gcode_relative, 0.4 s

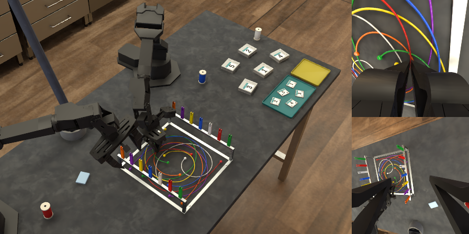R 396 -136 274, 27 26 -93, -16 -94 -30, 66. L 327 99 16, 32 2 -95, -89 35 -30, 1. Camera 893 -696 1231, -36 58 -73, 84 55 3

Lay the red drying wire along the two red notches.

T1 G91 G1 X0.3 Y0.1 Z0.3
T2 G91 G1 X0.4 Y2.2 Z4.7 A0.8 B0.4 C0.1 S0.0
